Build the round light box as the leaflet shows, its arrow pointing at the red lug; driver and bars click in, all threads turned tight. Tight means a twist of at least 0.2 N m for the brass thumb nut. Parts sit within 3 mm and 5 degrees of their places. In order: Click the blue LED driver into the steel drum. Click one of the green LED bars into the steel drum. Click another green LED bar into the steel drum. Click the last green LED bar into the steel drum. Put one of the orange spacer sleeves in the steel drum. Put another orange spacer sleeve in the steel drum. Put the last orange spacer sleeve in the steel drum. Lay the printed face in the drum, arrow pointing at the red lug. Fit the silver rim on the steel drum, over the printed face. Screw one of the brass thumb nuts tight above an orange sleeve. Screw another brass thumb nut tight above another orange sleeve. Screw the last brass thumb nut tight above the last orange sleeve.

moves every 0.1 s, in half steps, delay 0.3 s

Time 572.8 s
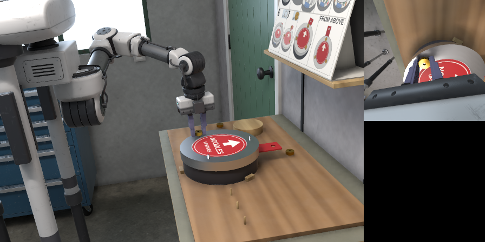C521 R503620532500600500599500515026e431548586

R500500500502620501500
R500500500502618501500e505532507
R500500500502618501500
R500500500502618501500e506528506
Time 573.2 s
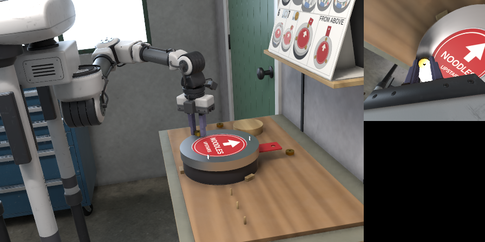C521 R503620532501600500576499435026e432557589

R500500500502618501500
R500500500502620501500
R500500500502620501500e504524505
R500500500503618499500
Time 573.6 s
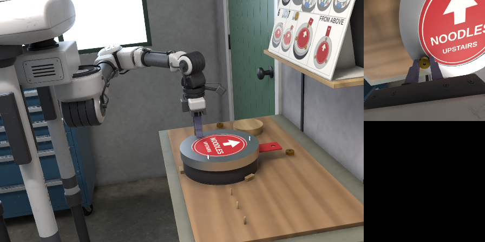C521 R503621532500600499500499400026e433564590

R500500500503618499500
R500500500500618500500e504526502
R500500500500618500500
R500500500502620501500
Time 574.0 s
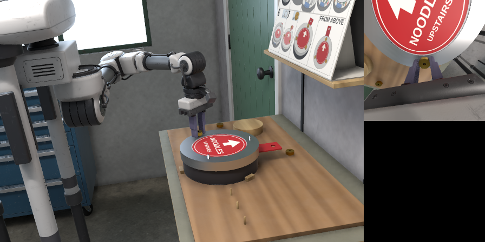C521 R503621532500600500423500436026e435570591

R500500500502620501500e504508500
R500500500500618500500e493478501
R500500500500618500500
R500500500502618501500e502506501
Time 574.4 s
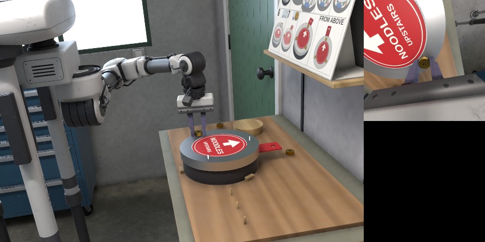C521 R503621532500600500402500518026e436576591

R500500500502620501500
R500500500502620501500e497484501
R500500500502610501500e498478499
R500498500500570500500
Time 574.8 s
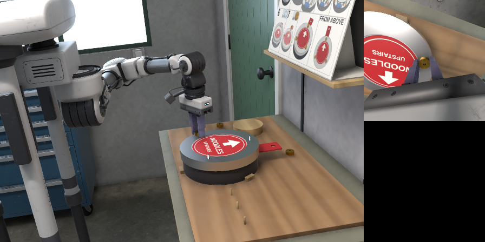C521 R503621532500600500450500587026e436576591

R500498500500528500500
hold
hold
hold
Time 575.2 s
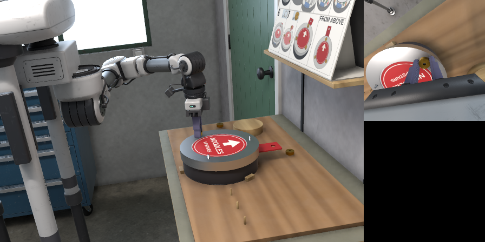C521 R503621532500600500521500598026e435574591

hold
hold
hold
hold
R500496500500500500510
R500496500500500500508
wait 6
R500502500500474500500
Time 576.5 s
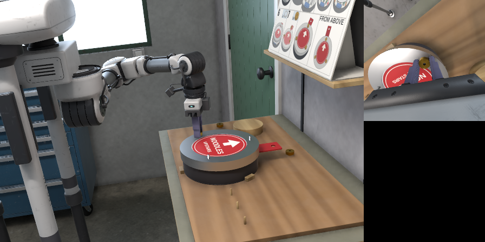C521 R503621532500600500523500597028e435575591

R500502500500426500500e499478497
R500500500500394500500
R500500500500384500500e496472498
R500500500498382499500
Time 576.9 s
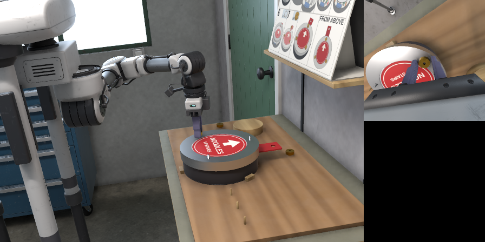C521 R503620532500600500509500600033e435574591

R500500500498380499500e492472498
R500500500498380499500e494464494
R500500500500382500500
R500500500500382500500e496468495
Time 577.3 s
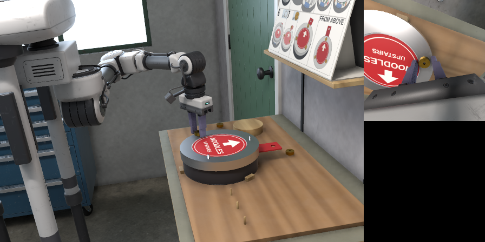C521 R503620532500600500431500572033e434569590

R500500500500382500500
R500500500498382499500e493464492
R500500500498382499500
R500498500500380500500e496462491
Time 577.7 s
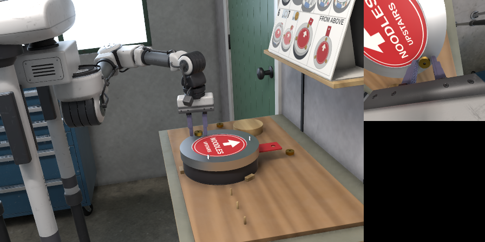C521 R503620532500600500400500493033e433562589

R500498500500380500500e494458490
R500500500498382499500
R500500500498382499500e497500501
R500500500498382499500
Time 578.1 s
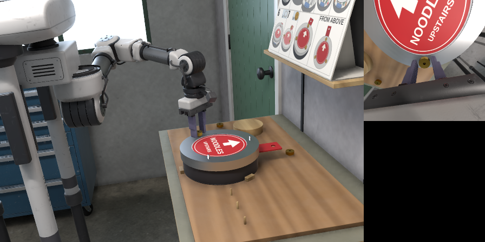C521 R503620532500600500441500419033e432554588

R500500500498382499500e500502500
R500500500500382500500e500498500
R500500500500382500500e502502501
R500500500498380499500e499506502
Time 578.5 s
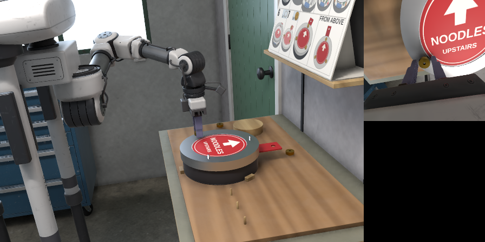C521 R503620532501600500524500403033e432551587

R500500500498380499500
R500500500498382499500e500502500
R500500500500382500500e502502501
R500500500500408500486
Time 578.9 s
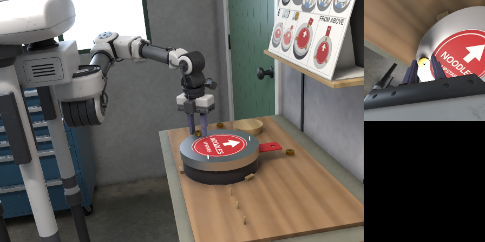C521 R503620532501600500590499456033e432551587

R500500500500454500500
hold
hold
hold
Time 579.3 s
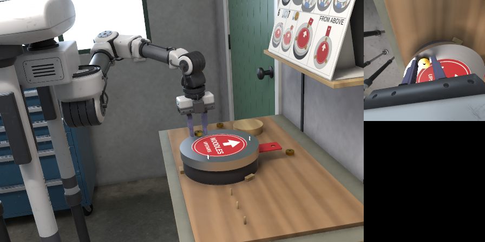C521 R503620532500600501596500527033e432550587

hold
hold
hold
hold
hold
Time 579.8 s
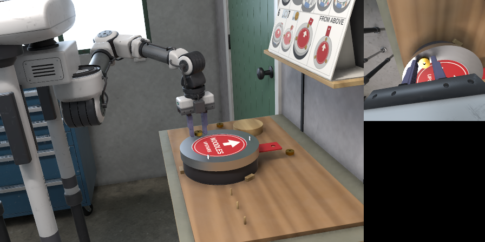C521 R503620532500600501596500528030e432550586

R500500500500526500500
R500500500500572500500
R500500500500604500500e501534510
R500500500500616500500
R500500500502618501500
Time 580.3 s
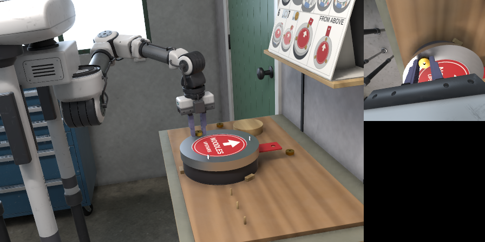C521 R503620532500600501598499522026e432551587

R500500500502618501500e505532507
R500500500502620501500
R500500500502620501500
R500500500502618501500e507528504
